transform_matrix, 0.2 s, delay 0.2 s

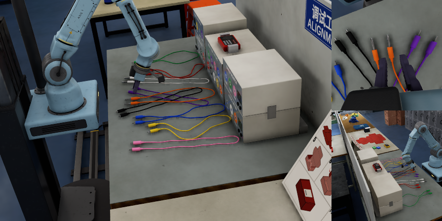R 358 -17 56, -41 4 -91, 8 100 1, 24. Base. Camera 380 -1637 889, 5 86 -51, 99 -13 -11
matrix: -0.909 0.077 -0.410 0.358 0.065 0.997 0.043 -0.017 0.412 0.012 -0.911 0.056; gripper: 0.024
base: 0.000 0.000 0.000

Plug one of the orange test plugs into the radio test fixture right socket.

matrix: -0.908 0.091 -0.409 0.357 0.077 0.996 0.049 -0.017 0.412 0.013 -0.911 0.018
